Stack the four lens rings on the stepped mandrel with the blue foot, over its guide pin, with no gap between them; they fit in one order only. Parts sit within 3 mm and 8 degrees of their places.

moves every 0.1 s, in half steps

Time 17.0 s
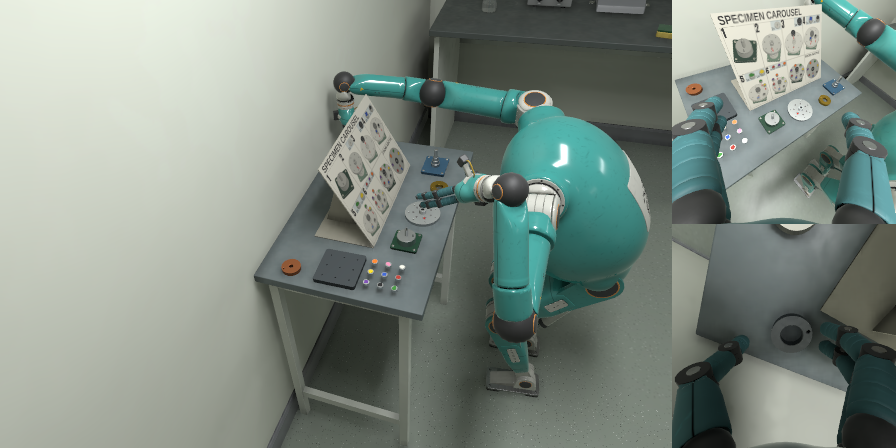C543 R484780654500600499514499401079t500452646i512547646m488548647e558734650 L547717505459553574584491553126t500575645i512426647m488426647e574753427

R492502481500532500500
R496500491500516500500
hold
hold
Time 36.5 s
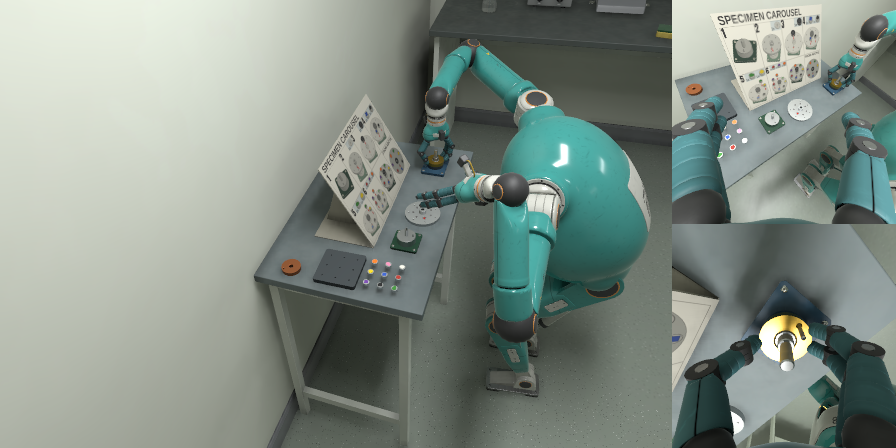C543 R558781622502600501594497535050t500467645i512534646m488533646e594719687 L547717505459553574584491553126t500575645i512426647m488426647e574753427

hold
R500504500498500500500t500514497i500489498m500489498
Rt500499500i500499500m500499500
R500502500t500498500i500501500m500501500
R500500500t500497500i500503500m500503500
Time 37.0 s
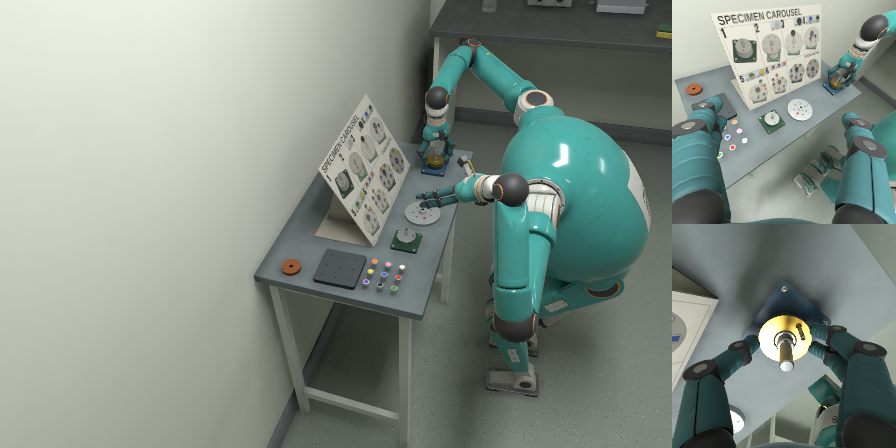C543 R558781622502600501594498535054t500464645i512535646m488535646e595719687 L547717505459553574584491553126t500575645i512426647m488426647e574753427

R502490500500498500500t500497500i500504500m500504500
R502476500500496500500t500492500i500508500m500508500
R499448506500490500500t500488500i500511500m500511500
R490426519500482500500
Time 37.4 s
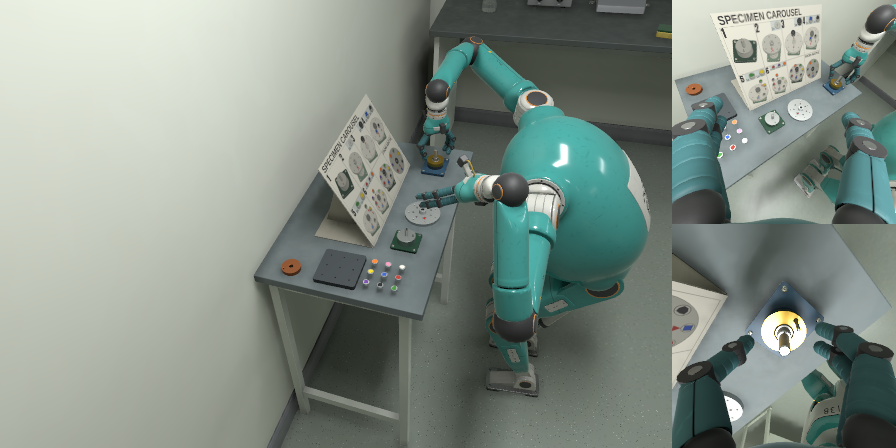C543 R558773623502600501591498541071t500455645i512544646m488544646e596717687 L547717505459553574584491553126t500575645i512426647m488426647e574753427

R466426541500478500500
R443442563500476500500
R428464578500474500500e506496501
R421484584502474500500
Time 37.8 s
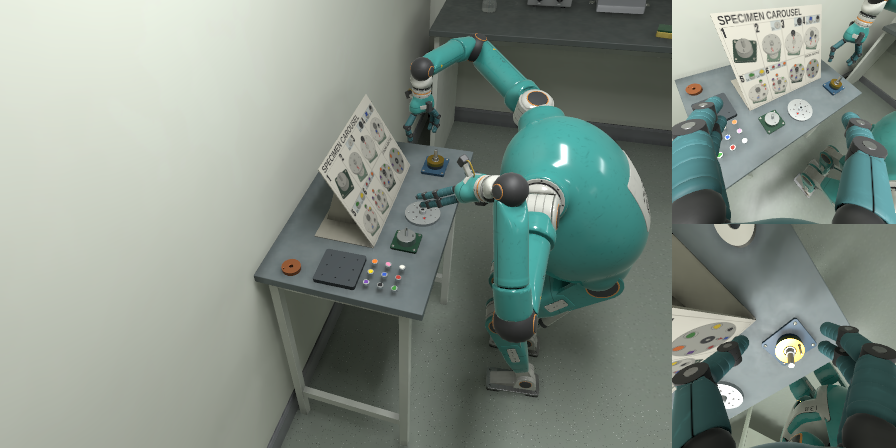C543 R545762638502600500582498557078t500452645i512547646m488547646e599715688 L547717505459553574584491553126t500575645i512426647m488426647e574753427

R419494583502474500500
R416500581500474500500
R413502578500474502500
R413510568502476501500
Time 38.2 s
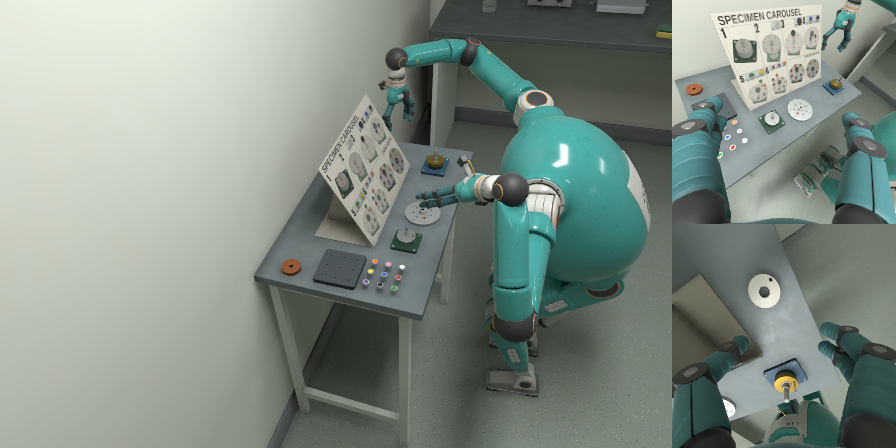C543 R527762655503600500570498572079t500452645i512547646m488547646e594718686 L547717505459553574584491553126t500575645i512426647m488426647e574753427

R428542533502482501500
R449576502502488501500e468524485
R469586491502492501500e480528492
R484574492
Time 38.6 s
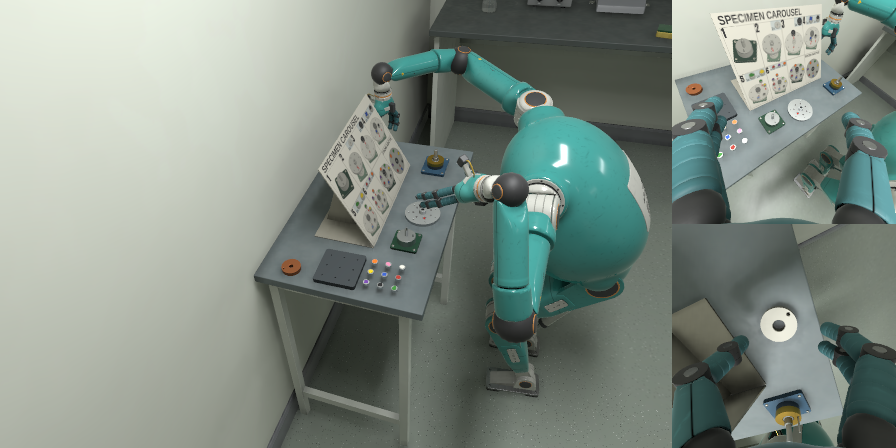C543 R517777657503600501563497577079t500452645i512547646m488547646e586723682 L547717505459553574584491553126t500575645i512426647m488426647e574753427

R495550495
R497524497499500502500
R500508498
hold
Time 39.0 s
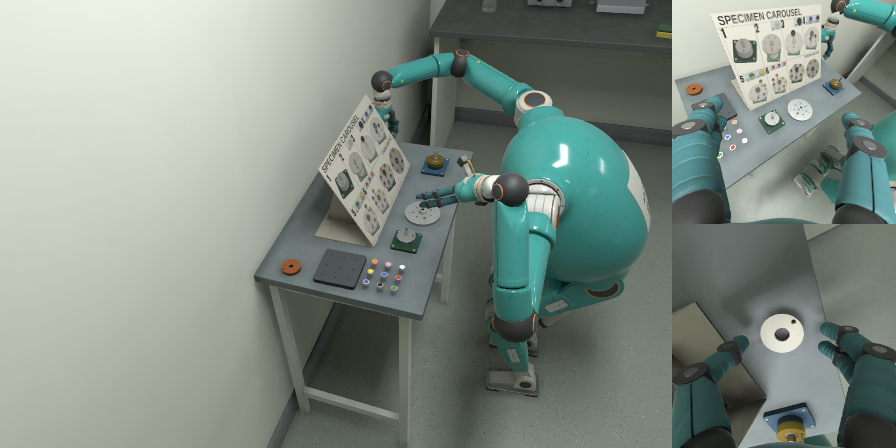C543 R517782656502600501563498577079t500452645i512547646m488547646e586726683 L547717505459553574584491553126t500575645i512426647m488426647e574753427

hold
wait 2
R499510496t500510500i500491500m500491500
R499520494t500513500i500487500m500487500
R499524494502500500500t500513500m500487500
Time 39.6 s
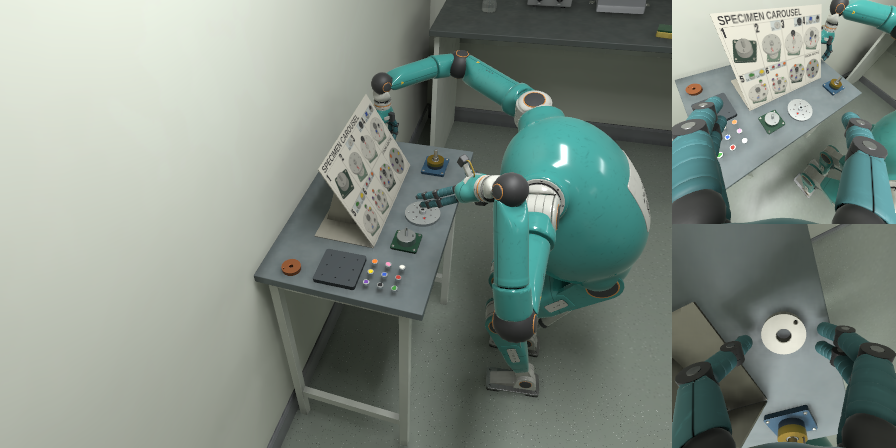C543 R517784655502600501563498577066t500458645i512541646m488541646e586727683 L547717505459553574584491553126t500575645i512426647m488426647e574753427

R500522498t500512500i500488500m500488500
R500514500t500504500i500497500m500497500
R500508500t500506500i500495500m500495500
Rt500516497i500488498m500488498
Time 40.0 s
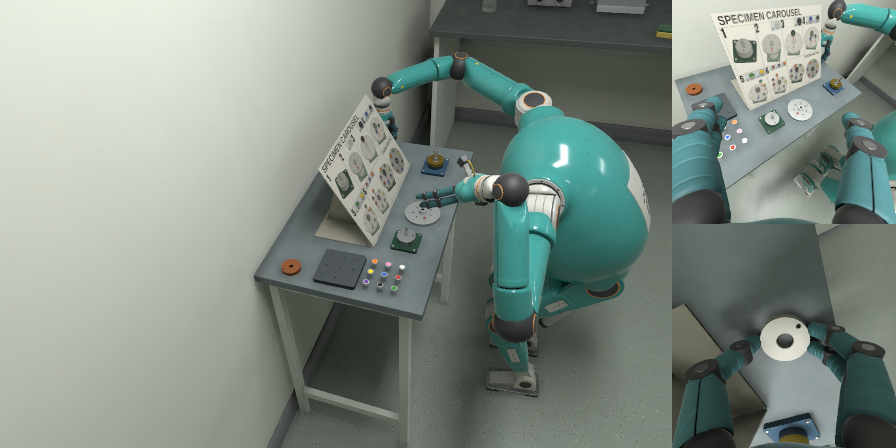C543 R517787655501600502563498577049t500467645i512533646m488533646e585728683 L547717505459553574584491553126t500575645i512426647m488426647e574753427

Rt500525492i500480495m500480495
R500504502500500500500t500526492i500480495m500480495
R500504502t500527490i500478494m500477494
Rt500527491
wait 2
R499494502
R497478505
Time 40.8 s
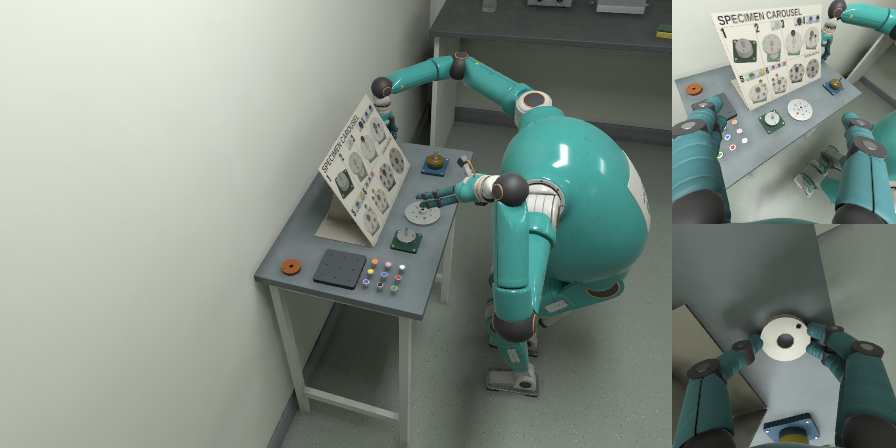C543 R517786655502600502563498577047t500468645i512532646m488532646e585728683 L547717505459553574584491553126t500575645i512426647m488426647e574753427

R495444505
R497416507500504500500
R522414507500516500500
R551430500500532500500
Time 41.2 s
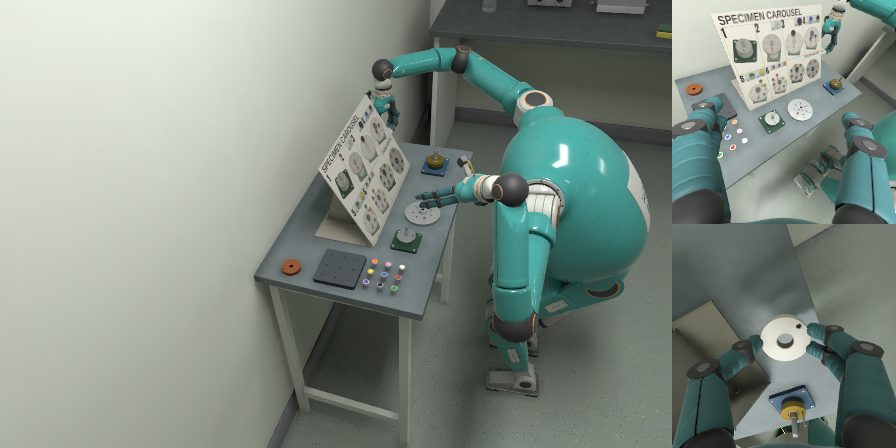C543 R519770656501600501570498572047t500468645i512532646m488532646e587722683 L547717505459553574584491553126t500575645i512426647m488426647e574753427

R576460472500548500500e549468524
R588488438500558500500
R590498419500550498500
R586496412500536498500
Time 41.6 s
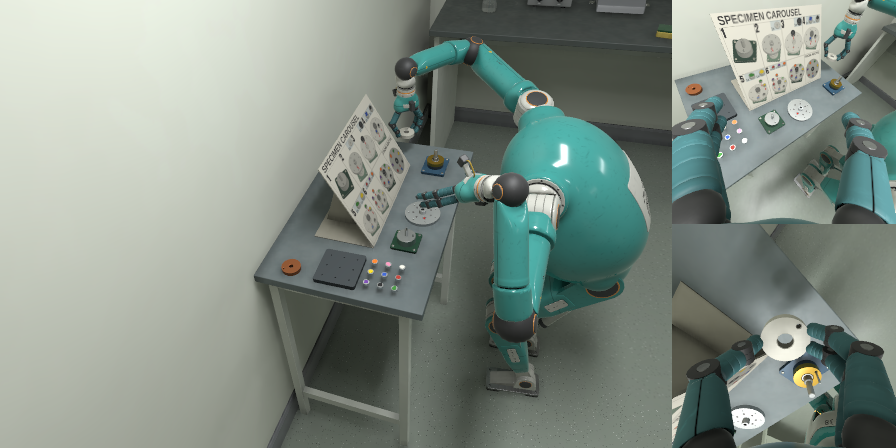C543 R538766643501600501591498541046t500469645i512532646m488532646e596717687 L547717505459553574584491553126t500575645i512426647m488426647e574753427

R584496412500520498500
R583498415
R571502426498502499500
R558504441e494488493
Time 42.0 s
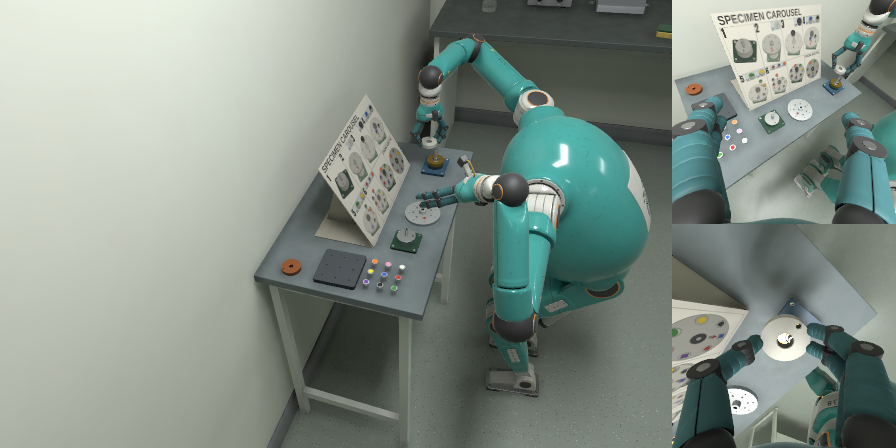C543 R554766626501600501594498535046t500469645i512532646m488532646e597715687 L547717505459553574584491553126t500575645i512426647m488426647e574753427

R536504463e495492495
R518502481e497494497
R507502494
hold
